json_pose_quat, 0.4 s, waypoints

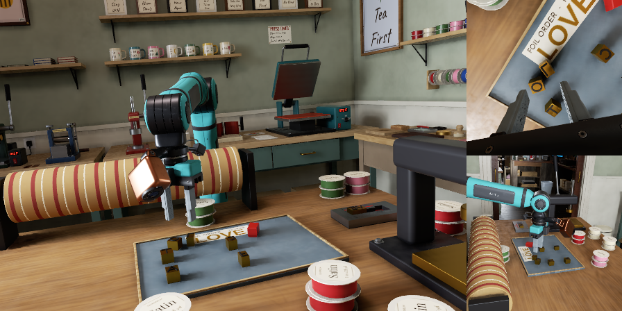R 743 0 85, -1 1 -100, 37 93 1, 47. Base. Camera 1525 173 346, -98 -6 -17, -4 100 -8
{"arm": {"position": [0.743, 0.000, 0.085], "rotation": [0.004, -0.187, -0.982, -0.006], "gripper": 0.047}, "base": [0.000, 0.000, 0.000]}

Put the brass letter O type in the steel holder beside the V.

{"arm": {"position": [0.749, -0.020, 0.064], "rotation": [0.003, -0.133, -0.991, -0.002]}}
